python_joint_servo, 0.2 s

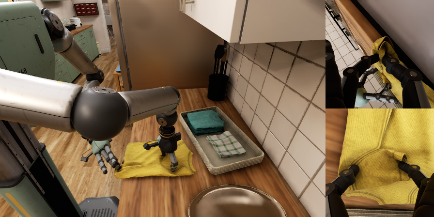R joints 76 9 -105 71 -69 -7 39, 536 -29 930, -1 1 -100, -40 92 1, 69, tips 0 -46 144, 23 101 130, 0 41 146, -23 101 130. L joints 15 36 -101 113 46 -25 -10, 320 -47 930, 64 -61 -47, 4 63 -77, 0, tips 0 10 146, 23 -87 141, 0 -7 148, -23 -87 141. Torso joints 920. Base. Camera 524 -529 1524, 0 84 -55, 100 -3 -4
right.servo_j([1.329, 0.164, -1.833, 1.246, -1.201, -0.121, 0.682])
right.gripper.move(0.069)
right.move_thumb(0.000, -0.046, 0.144)
right.move_index(0.023, 0.101, 0.130)
right.move_middle(0.000, 0.041, 0.146)
right.move_ring(-0.023, 0.101, 0.130)
left.servo_j([0.269, 0.635, -1.761, 1.974, 0.797, -0.434, -0.176])
left.gripper.move(0.000)
left.move_thumb(0.000, 0.010, 0.146)
left.move_index(0.023, -0.087, 0.141)
left.move_middle(0.000, -0.007, 0.148)
left.move_ring(-0.023, -0.087, 0.141)
torso.move(0.920)
base.move(0.000, 0.000, 0.000)

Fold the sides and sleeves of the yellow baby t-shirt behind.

right.servo_j([1.327, 0.157, -1.832, 1.245, -1.202, -0.123, 0.687])
right.gripper.move(0.084)
right.move_thumb(0.000, -0.054, 0.144)
right.move_index(0.023, 0.103, 0.129)
right.move_middle(0.000, 0.049, 0.146)
right.move_ring(-0.023, 0.103, 0.129)
left.move_thumb(0.000, 0.000, 0.142)
left.move_index(0.023, -0.089, 0.140)
left.move_middle(0.000, 0.009, 0.142)
left.move_ring(-0.023, -0.089, 0.140)
